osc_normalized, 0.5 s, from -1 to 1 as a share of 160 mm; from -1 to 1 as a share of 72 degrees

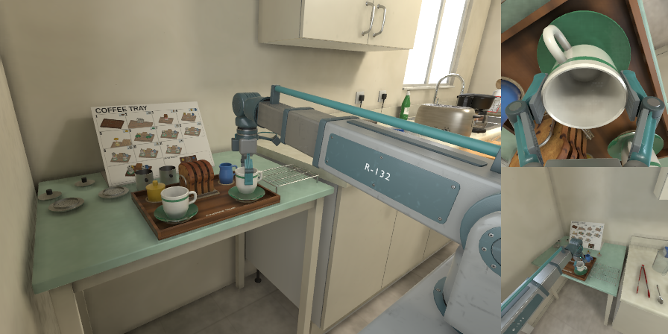R 702 -45 77, 0 0 -100, -89 45 0, 72. Base. Camera 20 427 398, 77 -55 -33, -58 -82 1

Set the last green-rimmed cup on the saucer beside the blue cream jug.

[-0.001, 0.001, -0.060, -0.002, 0.003, 0.000, -0.27, 0.000, 0.000, 0.000]
